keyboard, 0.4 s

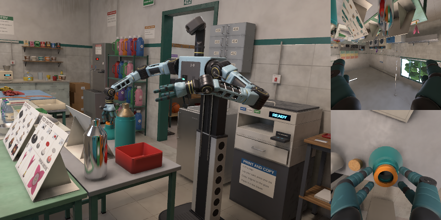R -396 465 1869, 0 100 0, -82 0 58, 55, tips 19 -36 131, 19 35 131, -19 35 131, -19 -35 131. L -28 151 1171, -96 25 13, -13 1 -99, 112, tips 18 86 119, 19 -87 118, -19 -87 119, -19 86 119. Base. Camera 590, 1 19 98, 100 -5 0

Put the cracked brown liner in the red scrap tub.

R> d23 r59 s38 q6 j2 thumb 0 1 0 ring 0 1 0
